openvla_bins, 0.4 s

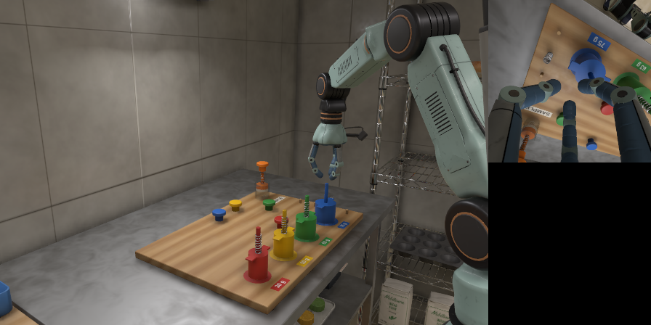R 245 32 1120, 0 97 25, -62 20 -76, 26, tips 0 -21 146, 18 10 146, -18 11 147. Base. Camera 477, 0 -97 -26

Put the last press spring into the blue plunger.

144 160 166 128 125 128 47 128 128 128 128 128 128 128 128 128 128 128 128
